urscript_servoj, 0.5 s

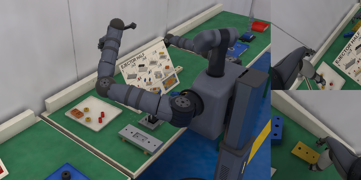R joints 74 44 -72 43 79 -48 -2, 727 -461 41, 1 0 -100, 100 -2 1, 72, tips 15 4 124, 23 90 125, 6 90 125, -10 40 66, -21 39 60. L joints 98 25 -61 83 69 -94 35, 609 79 352, 0 0 -100, -95 32 0, 96, tips 15 12 123, 21 -106 124, 4 -106 125, -13 -107 122, -28 -104 102. Torso joints 627. Base. Camera -441 1094 1115, 54 -62 -57, -76 -66 0
servoj([1.2863, 0.7658, -1.2589, 0.7430, 1.3761, -0.8397, -0.0345]) # right
rq_move(64) # right
set_thumb([0.015, 0.004, 0.124]) # right
set_index([0.023, 0.090, 0.125]) # right
set_middle([0.006, 0.090, 0.125]) # right
set_ring([-0.010, 0.040, 0.066]) # right
set_little([-0.021, 0.039, 0.060]) # right
servoj([1.7025, 0.4296, -1.0597, 1.4570, 1.2110, -1.6337, 0.6104]) # left
rq_move(0) # left
set_thumb([0.015, 0.012, 0.123]) # left
set_index([0.021, -0.106, 0.124]) # left
set_middle([0.004, -0.106, 0.125]) # left
set_ring([-0.013, -0.107, 0.122]) # left
set_little([-0.028, -0.104, 0.102]) # left
set_torso([0.627])
set_base([0.000, 0.000, 0.0000])

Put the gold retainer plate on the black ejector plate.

servoj([1.2792, 0.7605, -1.2560, 0.7322, 1.3769, -0.8318, -0.0414]) # right
set_thumb([0.015, 0.003, 0.124]) # right
set_ring([-0.010, 0.041, 0.066]) # right
set_little([-0.021, 0.039, 0.059]) # right
set_base([0.000, 0.000, 0.0004])
